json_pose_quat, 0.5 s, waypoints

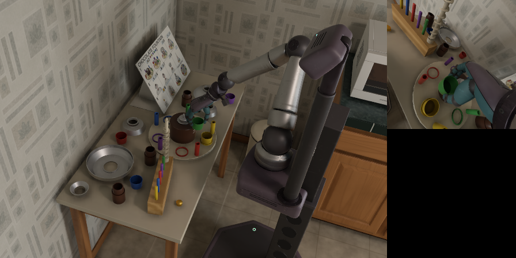R 443 -123 152, 0 1 -100, 77 64 1, 45, tips 15 16 124, 24 76 125, 6 75 125, -10 42 56, -22 42 51. Base. Camera -116 1192 1398, 30 -68 -67, -89 -46 7
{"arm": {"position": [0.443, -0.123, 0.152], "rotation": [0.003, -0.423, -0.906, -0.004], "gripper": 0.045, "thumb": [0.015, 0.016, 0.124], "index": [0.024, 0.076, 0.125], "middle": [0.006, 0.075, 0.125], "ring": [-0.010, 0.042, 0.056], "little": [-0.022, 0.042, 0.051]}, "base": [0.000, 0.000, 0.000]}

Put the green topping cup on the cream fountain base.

{"arm": {"position": [0.493, -0.234, 0.147], "rotation": [0.004, -0.567, -0.824, -0.001], "gripper": 0.030, "thumb": [0.015, 0.031, 0.122], "index": [0.023, 0.068, 0.124], "middle": [0.006, 0.067, 0.123], "ring": [-0.010, 0.042, 0.057]}}
